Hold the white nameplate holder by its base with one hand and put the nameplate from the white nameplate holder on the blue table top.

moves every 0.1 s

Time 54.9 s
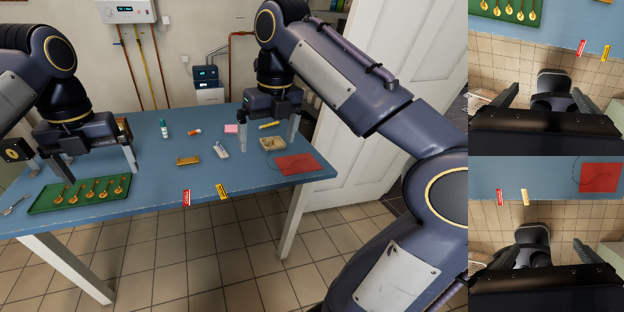C538 R518566344500600500595500531110e561540286 L431573325500600500595500531110e422539251

R500499499500500500488 L500499499500500500477
R498504504502500501500 L503501502500504500500
R494511513504499502476 L507504507501510501460
R491518521506499502500 L512508513502516502460
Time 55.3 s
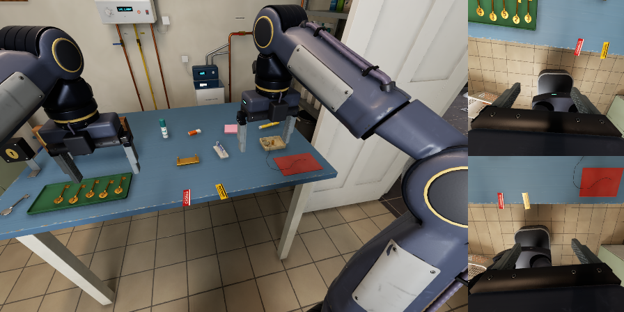C538 R517569348498600503595501532096e561540287 L433574327499600501597501523096e422539253

R489522527508498503471 L516509518502521502460
R488523529509498504500 L520510522502526502460
R488523530509498504487 L522511524502529502460
R487522530509499504500 L523511525503530503460
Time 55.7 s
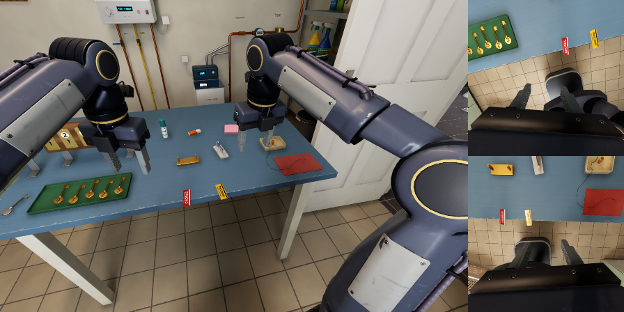C538 R512579360493599515594501534062e560540289 L441579337497600504599503486053e425541260

R486522531510499504500 L523511526503531503460
R486523531510498504500 L524511527503531503500
R487523531510498504500 L524511527503531502500
R487523531509498504500 L525511527503531502500
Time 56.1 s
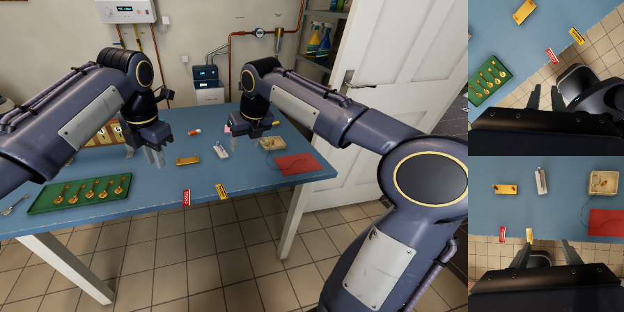C538 R506589373488595527593501537062e559541293 L451583348496599509583508444020e428544269

R487523531509498504500 L524511526503531503500
R486523531510498504500 L524511526503531503500
R486523531510499504500 L524512526503531503500
R486522530510499503500 L524513526503531502500
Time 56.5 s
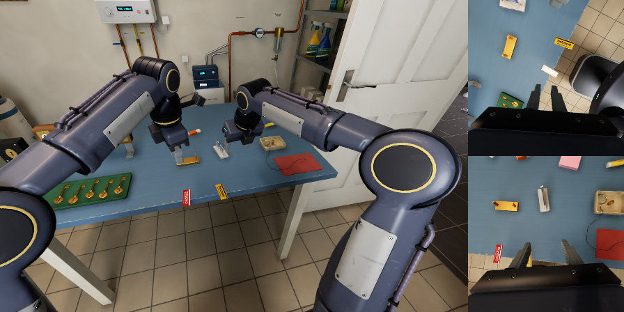C538 R501599386482590539592501539062e557543298 L461588359497599514550514415020e433548279

R487522529509498504500 L524513525503531502500
R487523528509498504500 L523514525503531502500
R488524528509498504500 L523515525503531503500
R488524526509499503500 L520517522503529503500
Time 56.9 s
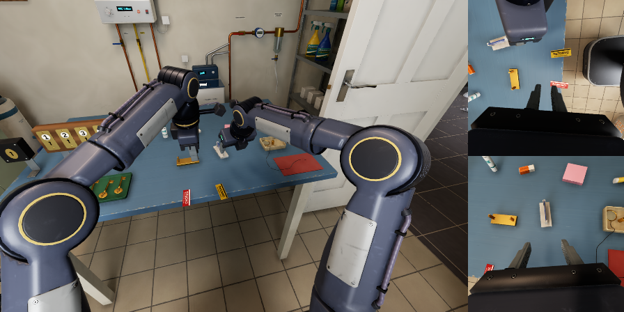C538 R496609398477584549591501542062e554546305 L471595370501598518509518402020e438555288

R489522523509499503500 L518518518503526502500
R490521519508499503500 L512518514503523502500
R492522516507498503500 L508517509502519501500
R494515511505499502500 L504512504501512501500
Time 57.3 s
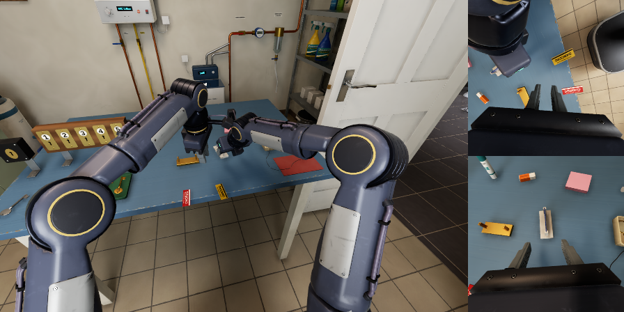C538 R492618406473578557590500543062e552549311 L476602375505598520478520405020e440559293

R497507504
R499500500501500501500 L500500499
hold
hold
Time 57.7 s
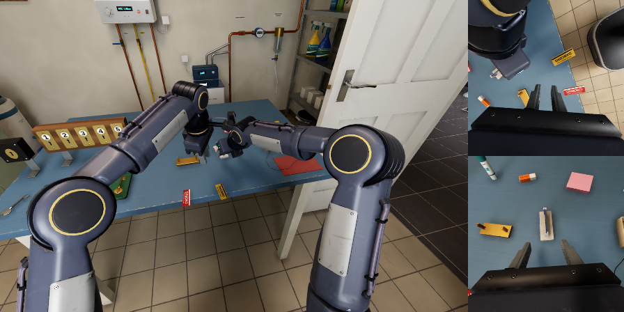C538 R492619407472577558590501543062e551550312 L476603376505598520476521405020e440560294

hold
hold
R500498499 L499498498
hold
L499499498
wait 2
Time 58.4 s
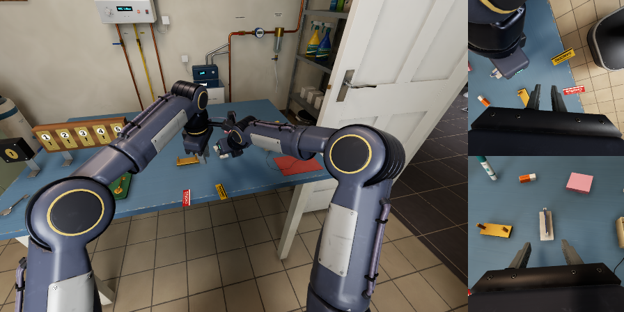C538 R492619407472577558590501543062e551550312 L476603375505598520476521405020e440560294

R497506505
R495513511501500499500
R493517514
R493515513
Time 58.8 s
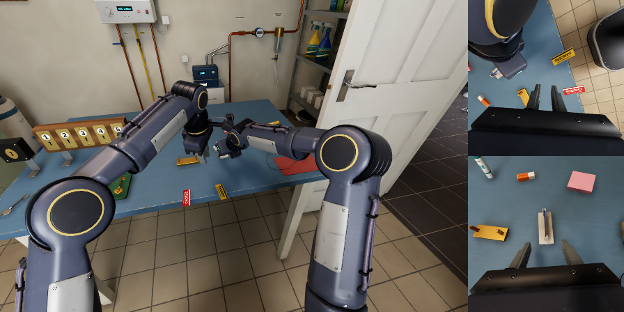C538 R490623411472577558590500543062e549552316 L476603375505598520476521405020e440560294

R495513511
R496511509
R497509507500501500500
R498505504
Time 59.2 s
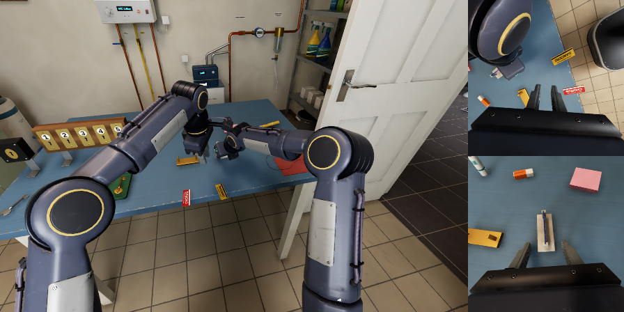C538 R489629415473577558590500543062e546555320 L476603375505598520476521405020e440560294

R498502502
hold
hold
R500499498501500500460
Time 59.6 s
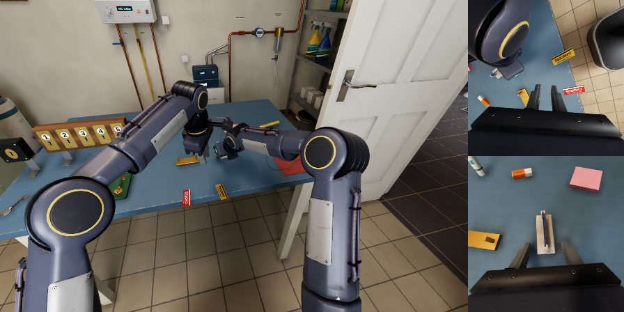C538 R488629416473577558590500543062e545556321 L476603375505598520476521405020e440560294

R500499498501500500460
R499499499500500500460
hold
hold
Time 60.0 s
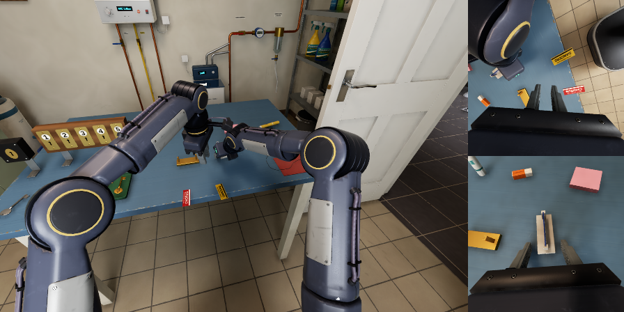C538 R488629416473577558591500543052e545556321 L476603375505598520476521405020e440560294

R500499499500500500460
R500499499500500500462
hold
R500498498
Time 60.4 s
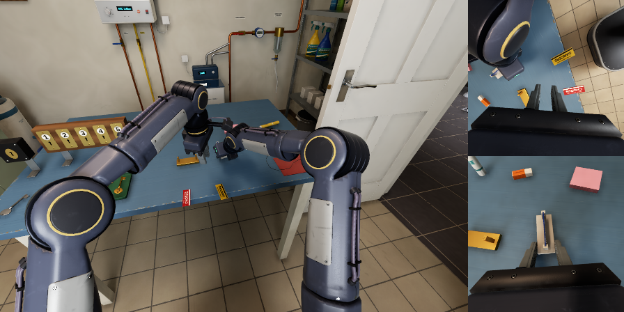C538 R488629416473577558590500543035e545556321 L476603375505598520476521405020e440560294

R500492495500499500500 L501500499
R500486491501498500500 L502500499500501500500
R500483487502493499500 L503500500
R500486482503488498500 L503500500
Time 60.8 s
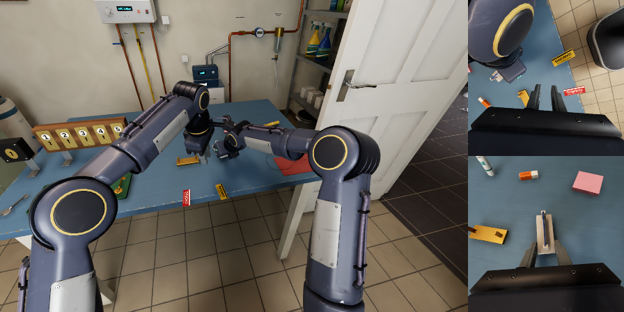C538 R488625412470576557587498549035e548554319 L477603376505598520475520405020e441560294

R501490478504484498500 L503501500
R500492475504482498500 L503501500
R500494474504482497500 L504501500
R500495473504482497500 L504501500
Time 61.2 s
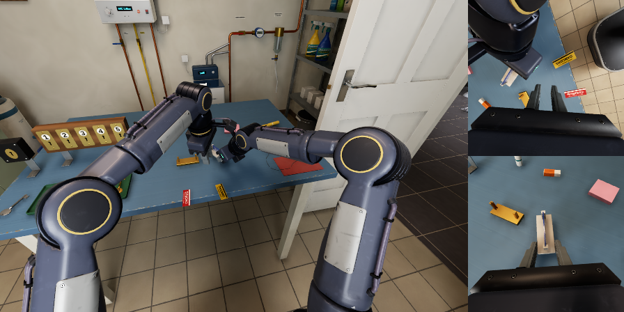C538 R488623402459575552572492568035e557552314 L478604376505598520476520405020e442561295

R500496473504482497500 L503501500
R500497473503482497500 L503501500
R500498472503482497500e523505494 L503502500
R501498473503482498500e522505495 L503501500501500499500
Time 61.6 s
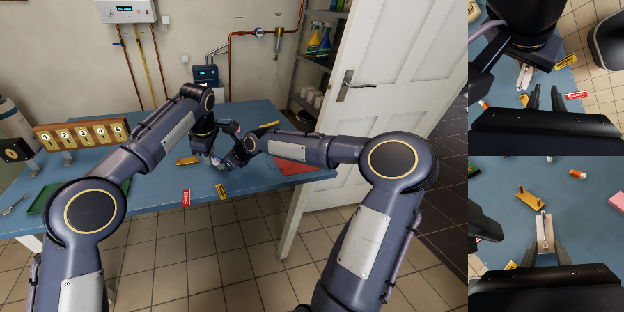C538 R489622391450575544552486584035e566553310 L480605377505598520475520405020e443561295

R501497473504482498500e520504494 L503501500
R500496473504482497500 L503500500
R500497474503483497500 L503501500
R501496478502486498500 L502500500
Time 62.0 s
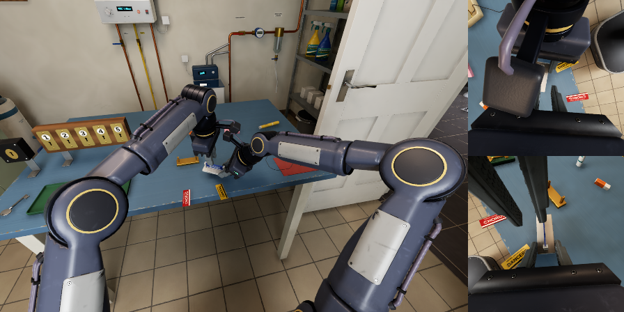C538 R489621381443575534529480594035e573554307 L481605377506598520476521405020e443562296

R501497486502491499500 L501500500
hold
hold
hold
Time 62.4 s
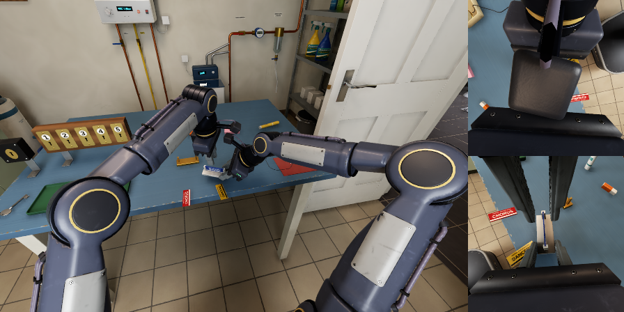C538 R489621379442575531524479595035e575554306 L481606377506598520476521405020e444562296

R499498499 L501509500
L502519501
L502523502
L501519502
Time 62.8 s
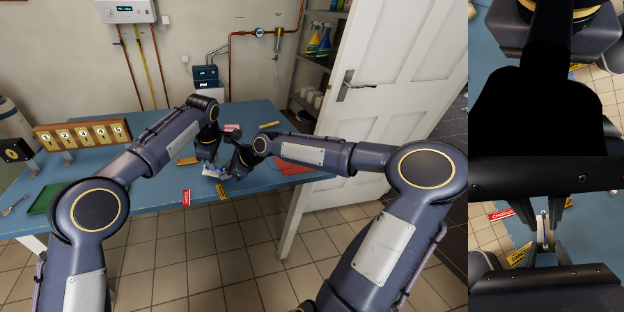C538 R489621379442575531524479595035e575554306 L482613378506598520476521405020e443563297

R500498499500500501500 L501515501
L500510501
L500505500
hold
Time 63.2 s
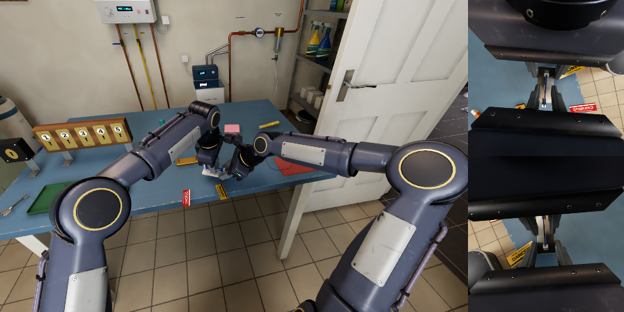C538 R489621379442575531524479595035e576554306 L483617379506598520476521405020e443564298

hold
L499499499500500500480
hold
hold
hold
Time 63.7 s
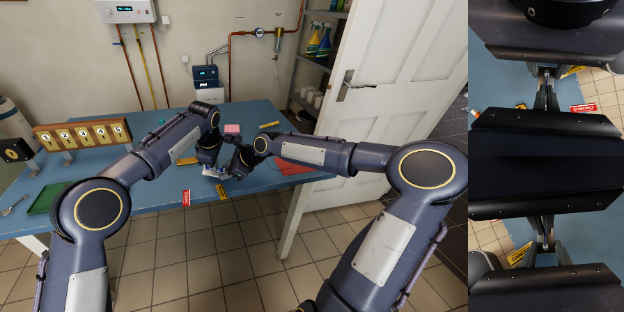C538 R489621378442575531524479595035e576554306 L482617379506598520476521405002e443564298

L500499498
hold
hold
L499496497500500500500
L499492497
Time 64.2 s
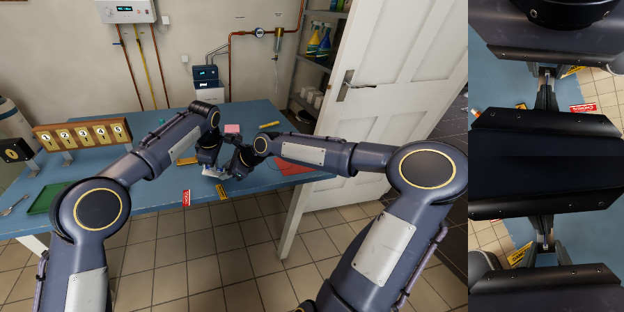C538 R489621378442575531524479595035e576554306 L482616379505598521476521405001e443564298

L499487496
L499484495
L499481494
L499481494
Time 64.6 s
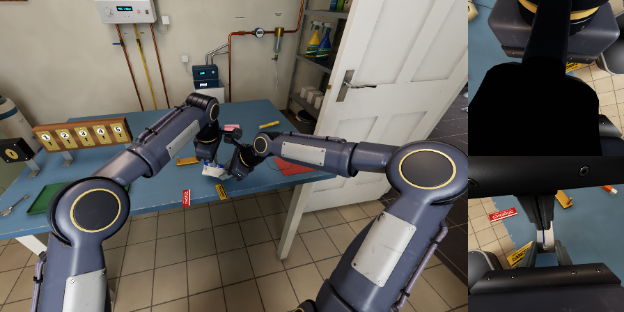C538 R489621379442575531524479595035e576554306 L482610378505598521476521405001e443563297

L499487495
L499495497
hold
hold
R498500507499506501500 L491500504505500499500
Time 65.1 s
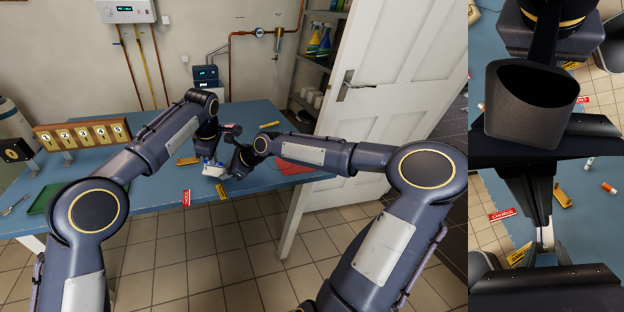C538 R489621379442575531524479595035e576554306 L482608377505598520476521405001e444562296

R498501515498512502500 L483502509509500498500
R498501521497516503500 L478508513513500497500
R499501524497518503500 L479515514517500496500
R499501523497518503500 L482519513518500495500
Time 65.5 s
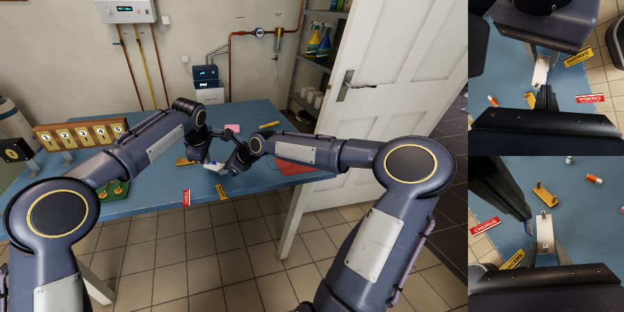C538 R489622387447575540543484589035e570553309 L475611382509593537477538410001e434558291

R498500524497518503500 L484522511519499495500
R499500523497518503500 L488524509518499496500e479495488
R499499524497518503500 L491524507517500496500e486497491
R499499524498518503500 L494522505515500496500e494497493
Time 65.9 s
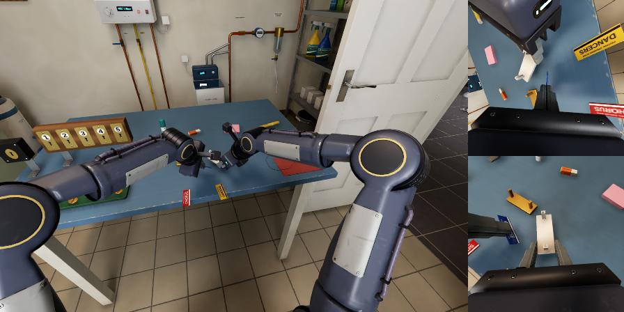C538 R488623397455575549566490575035e562552312 L470621387514580559481561423001e425555285

R499500523497518503500 L497517503512500497500
R500501523497518503500 L500514501508500498500
R500502523497518503500 L500510499
R500503521498517503500 L500506499
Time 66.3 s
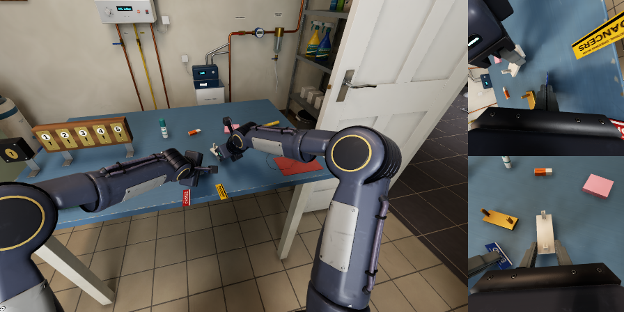C538 R488624407466576555583497556035e553553316 L470627388517572568483570431001e426554284

R499504518498515502500
R499507517498510502500
R499509515499505501500
R500510509
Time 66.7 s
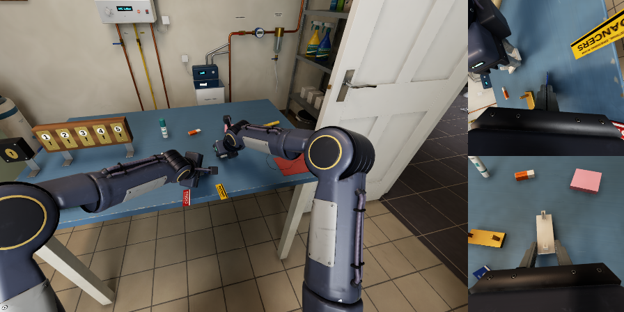C538 R488627415473577557590500543035e546555320 L470628388517572568483570431001e426554284

R499508503
R500504500
hold
R500500499
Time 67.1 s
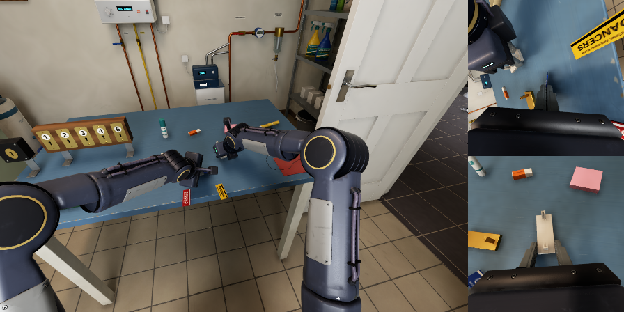C538 R488629416473577558591500543035e546556321 L469628388517572568483570430001e426554284

R500500499500500500500
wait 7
R500501499500500500521 L500500499500500500514
hold
hold
hold
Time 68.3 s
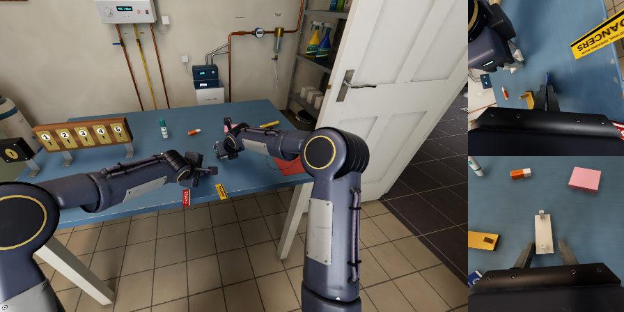C538 R489629417473577558591500542055e545556322 L469628388517572568483570430010e426554285

hold
L500500499
R498498497 L499499497
R499493494 L498498493
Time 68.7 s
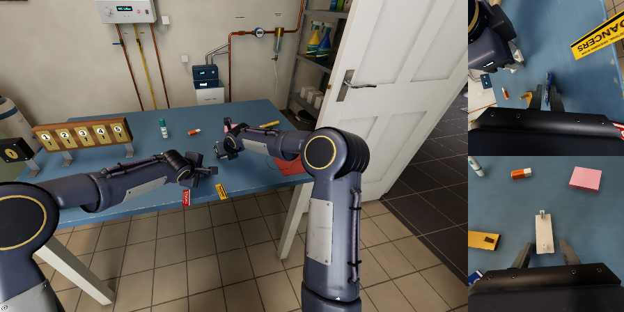C538 R488629416473577558591500542056e546556321 L469628387517572568483570430015e426554284

R501487492 L497494488
R503482491 L497488484499500500500
R504479491 L497481486495500501525
R503475492 L497477489490500503500
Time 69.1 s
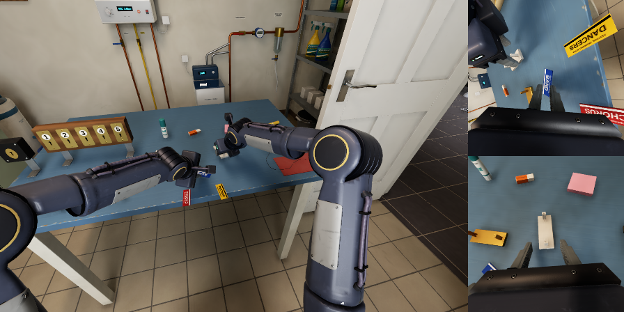C538 R490622413473577558591500543056e548553318 L468623382516575564482566427015e424551280

R503473492 L498473493486500504500
R503472493 L499471494484500504500
R503472493 L500470495484501503500
R502475493 L501472496485501503500
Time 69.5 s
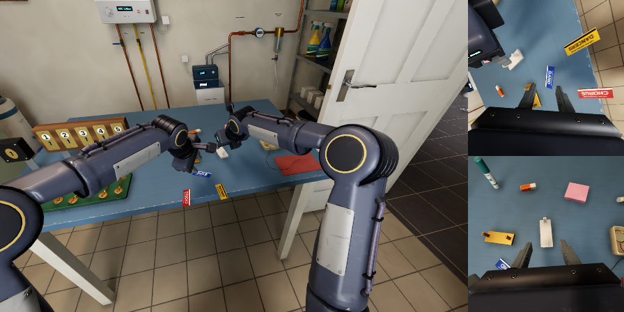C538 R491611410473577558591500543056e550550313 L467611380512588547478548415040e424553282

R502481494 L500478497489500503500
R501490497
hold
R500499499 L499500499500500500500
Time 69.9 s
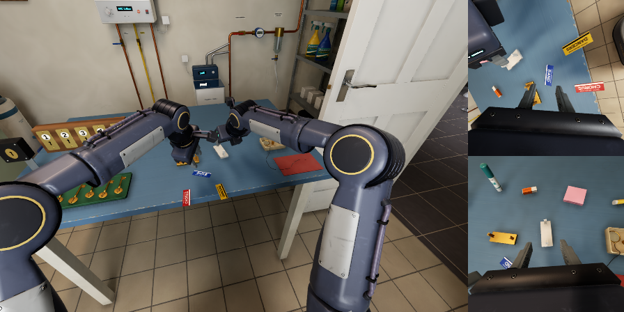C538 R491607409473577558590500543056e551549311 L468607380510591540478541412040e427554286

hold
hold
hold
hold
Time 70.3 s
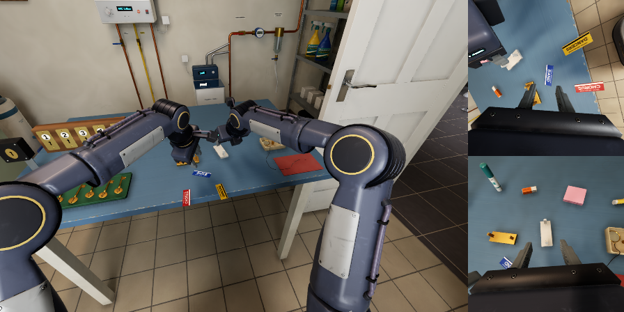C538 R491608409473577558590500543056e551549311 L468607380510591540478541412040e427554286

hold
hold
hold
hold
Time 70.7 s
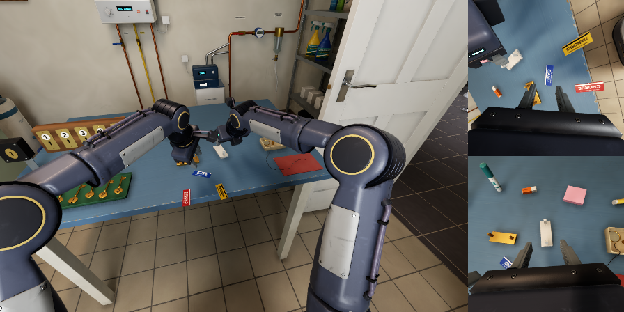C538 R491608409473577558590500543056e551549311 L468607380510591540478541412040e427554286

done
